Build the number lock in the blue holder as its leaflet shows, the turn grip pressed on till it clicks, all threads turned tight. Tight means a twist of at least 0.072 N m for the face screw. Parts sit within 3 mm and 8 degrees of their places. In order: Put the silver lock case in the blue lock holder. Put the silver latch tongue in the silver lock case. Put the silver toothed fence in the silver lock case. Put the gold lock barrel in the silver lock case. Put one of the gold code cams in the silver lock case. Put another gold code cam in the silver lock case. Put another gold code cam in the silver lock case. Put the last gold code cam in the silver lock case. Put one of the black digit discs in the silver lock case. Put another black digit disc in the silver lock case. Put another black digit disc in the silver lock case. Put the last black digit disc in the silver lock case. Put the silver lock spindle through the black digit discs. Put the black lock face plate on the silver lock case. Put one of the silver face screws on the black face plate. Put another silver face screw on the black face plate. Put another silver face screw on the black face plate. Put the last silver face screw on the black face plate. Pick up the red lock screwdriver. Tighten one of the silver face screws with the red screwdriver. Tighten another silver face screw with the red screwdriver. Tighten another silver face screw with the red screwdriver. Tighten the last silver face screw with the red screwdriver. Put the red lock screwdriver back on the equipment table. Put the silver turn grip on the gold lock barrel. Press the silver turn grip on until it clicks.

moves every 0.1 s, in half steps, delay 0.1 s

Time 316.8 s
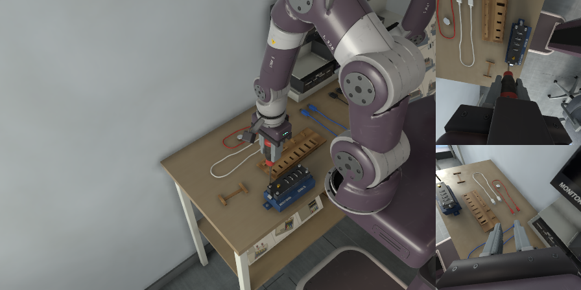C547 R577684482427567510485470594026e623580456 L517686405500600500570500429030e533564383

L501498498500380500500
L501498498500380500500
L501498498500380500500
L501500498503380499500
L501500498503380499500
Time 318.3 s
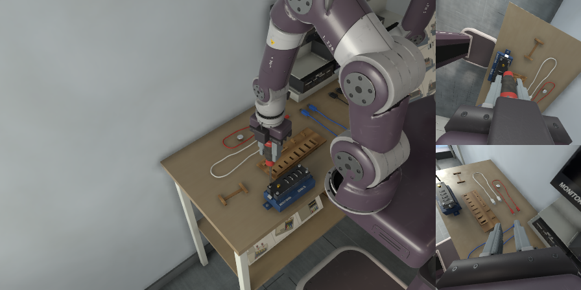C547 R577684482427567510485470594026e623580456 L517687405500600500417500556030e533565383

L501500498500380500500
L503502499500388500500
L503506499500430500500
L501510498502474501500
hold
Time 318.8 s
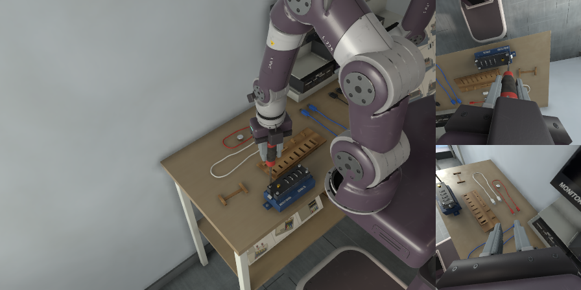C547 R577684482427567510485470594026e623580456 L517688405500600499404500473030e533565384

hold
hold
hold
L501504498500550500500
L501504498500600500500
L501504498500620500500
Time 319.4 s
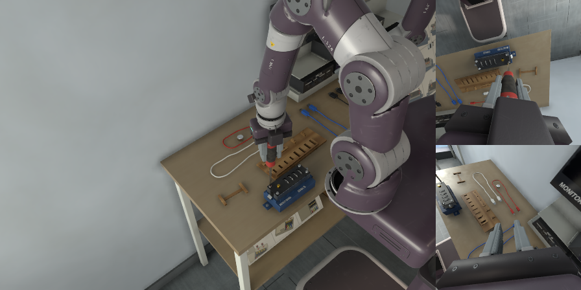C547 R577684482427567510485470594026e623580456 L517688405500600500401500485030e533565384

L499504497499622502500
L499504497499622502500
L499504497499622502500
L499504497499622502500
L499504497500622500500
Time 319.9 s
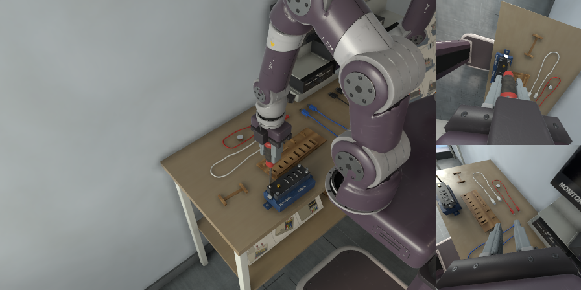C547 R577684482427567510485470594026e623580456 L517688405500600500442500582030e533566384

L499504497500622500500
L500504500499622502500
L500504500499622502500
L501504498499622502500
L501504498500622500500
